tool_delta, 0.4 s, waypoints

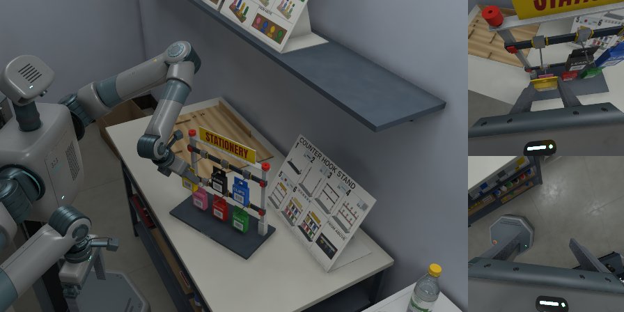R -362 985 722, 0 100 0, -12 0 -99, 128. L -161 1029 1254, 35 82 45, 79 0 -61, 55. Base. Camera 1999, 0 60 80, 100 0 0

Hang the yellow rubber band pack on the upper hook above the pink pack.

R500500500500500500500 L515498492501501500498 B500500500
